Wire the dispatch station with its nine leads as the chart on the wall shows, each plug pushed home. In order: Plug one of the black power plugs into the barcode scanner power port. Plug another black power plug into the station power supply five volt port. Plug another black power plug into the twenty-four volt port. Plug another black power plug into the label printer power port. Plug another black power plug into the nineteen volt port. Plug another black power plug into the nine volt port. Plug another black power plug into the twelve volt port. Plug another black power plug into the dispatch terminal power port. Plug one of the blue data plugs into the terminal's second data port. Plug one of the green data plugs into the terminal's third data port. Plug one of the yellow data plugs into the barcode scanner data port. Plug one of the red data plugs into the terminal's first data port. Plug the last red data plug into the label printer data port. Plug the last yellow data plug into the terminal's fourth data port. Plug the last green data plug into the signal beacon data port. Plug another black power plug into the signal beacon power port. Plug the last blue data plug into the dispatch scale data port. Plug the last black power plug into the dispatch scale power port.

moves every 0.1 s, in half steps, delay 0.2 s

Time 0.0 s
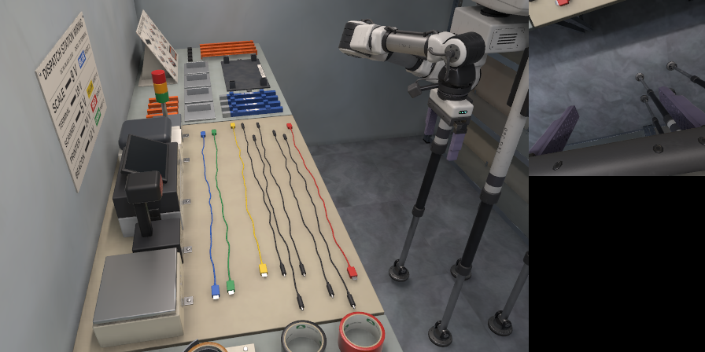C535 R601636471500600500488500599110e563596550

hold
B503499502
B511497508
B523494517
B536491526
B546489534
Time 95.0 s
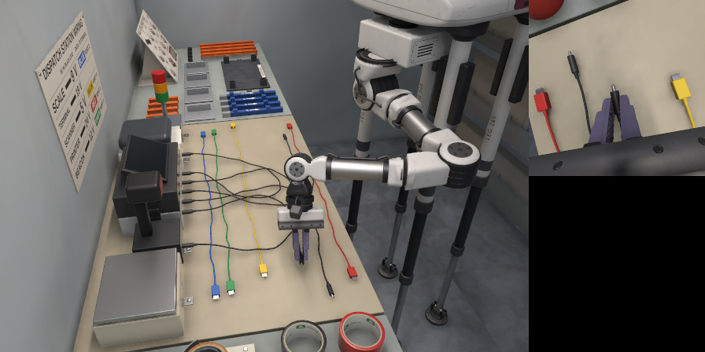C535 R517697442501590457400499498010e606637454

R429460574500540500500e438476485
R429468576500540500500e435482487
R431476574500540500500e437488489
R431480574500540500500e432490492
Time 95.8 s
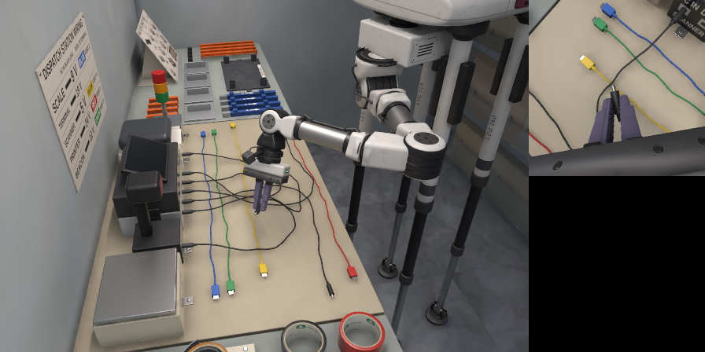C535 R490681471479590462413500549010e582629449

R431484576500540500500e426490507
R431482576500540500500e428494508
R431482576500540500500e427492514
R433484577502540500500e428494516
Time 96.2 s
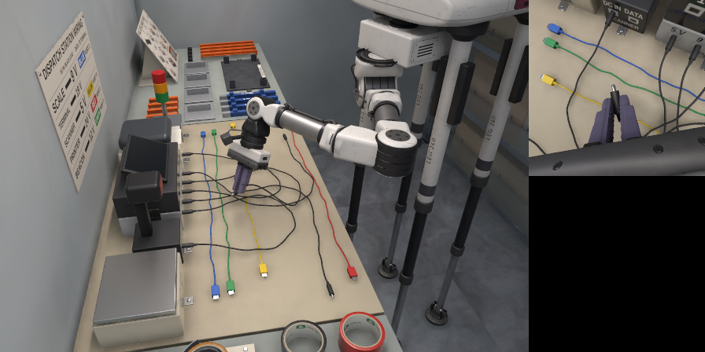C535 R475677487469590469430500571010e566627450

R432490579501538502500e429498520
R433488577500538502500
R435500577500540500500
R436498573500538500500
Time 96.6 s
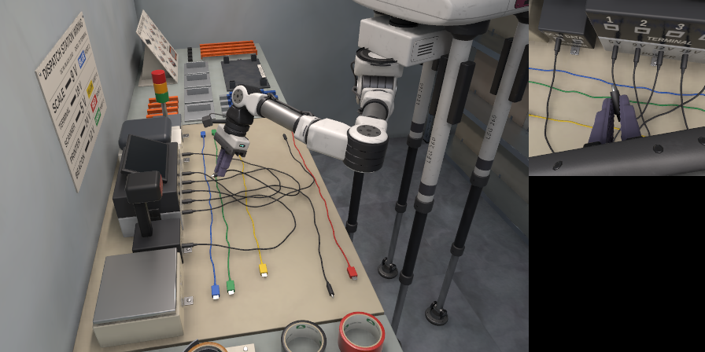C535 R463674501462590478450500586010e551625453

R443506567500534502500e445508524
R452510555500528502500e453504524
R472508532502516500500e473502510
R491502512502506500500
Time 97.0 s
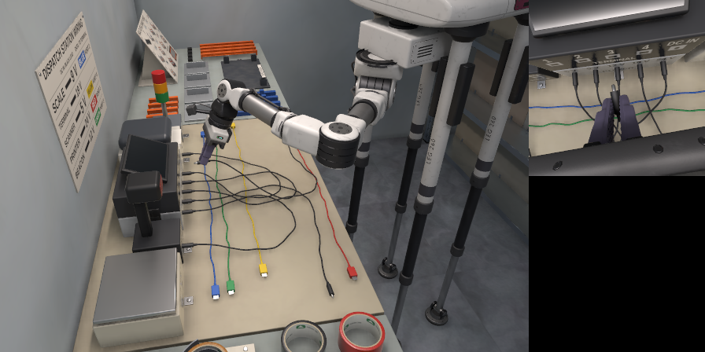C535 R448674518457590490478500597010e537627459

hold
hold
hold
hold
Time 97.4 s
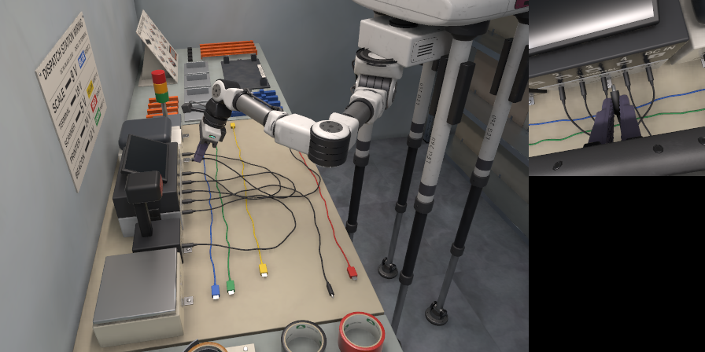C535 R444675522456590494485500599010e533627461

R492508527
R485516556
R477522573498500500500
R474522568e441506542
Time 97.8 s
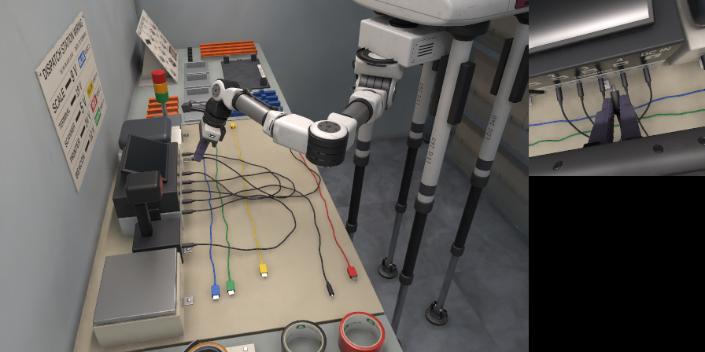C535 R443676526456590494485499599010e532627462

R472520551e453502536
R468516532
R470510514
R475502502
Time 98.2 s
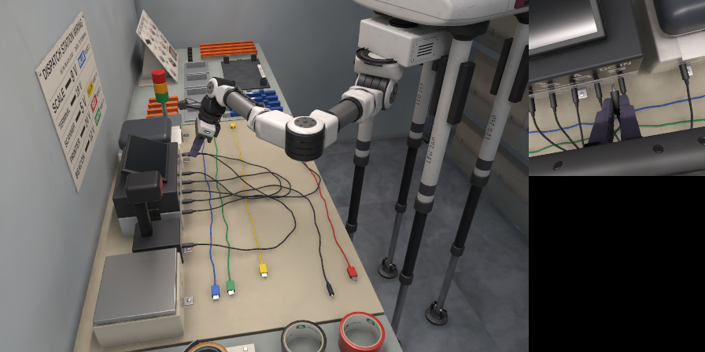C535 R438680538456590493485501599010e520628470

R476498496
R477498495
R477500493
R475500492
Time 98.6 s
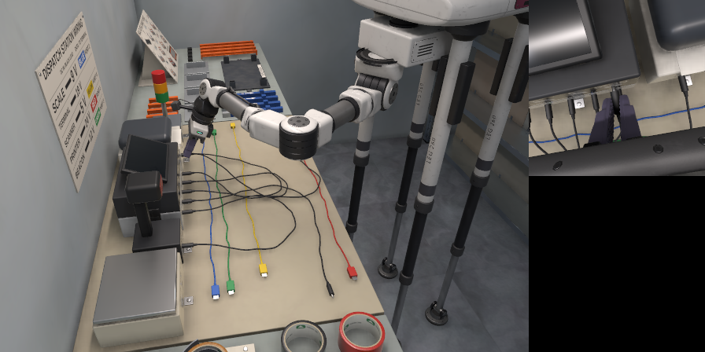C535 R433681539457590493485500599010e517629473

hold
R483500494
hold
hold
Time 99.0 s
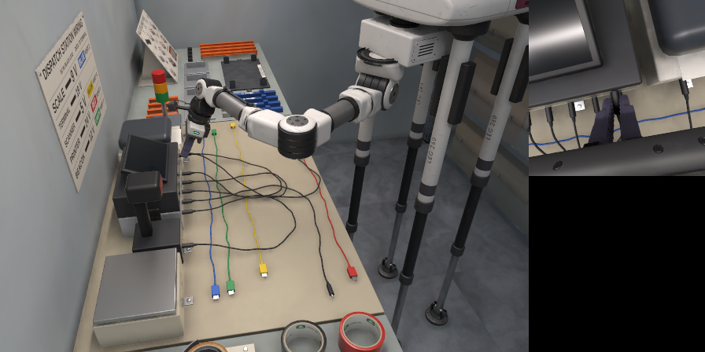C535 R431681538458591493485500599010e516630474

R492500498
R500500500
R501500502
hold
hold
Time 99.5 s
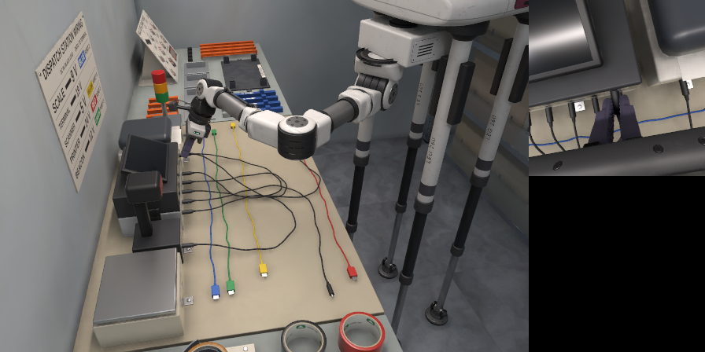C535 R431681538457590493485500599010e516630474

R501500502500500500513
hold
hold
hold
R500500498
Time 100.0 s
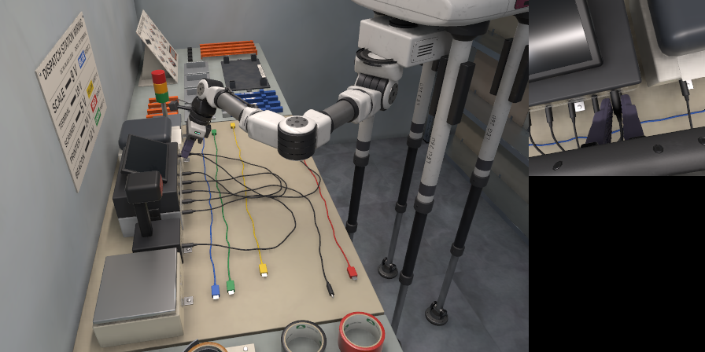C535 R431681539456590493485501599021e516630474

hold
hold
hold
R508472510500506500500
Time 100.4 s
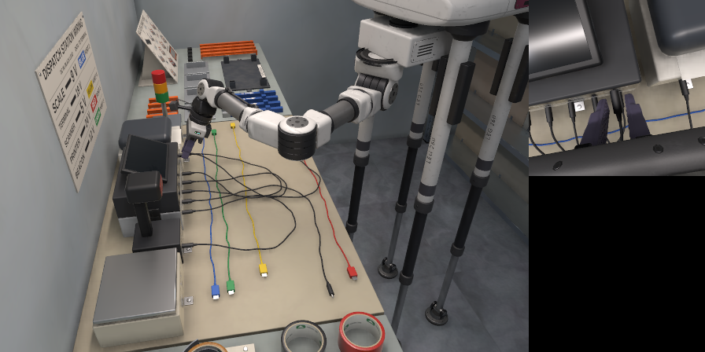C535 R432681539456590493485500599023e516630473

R519448523500512500506e502468499
R526450545500522500500e500470500
R528474564500530500500e492484508
R523494575500538500500e487498513
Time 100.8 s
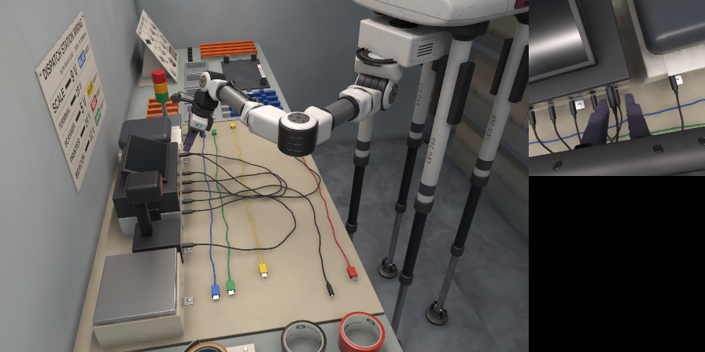C535 R434674542456590495490500600023e516627473

R520504574500538500500
R516510573500538500500
R512516573500538500500
R508522572500540500500
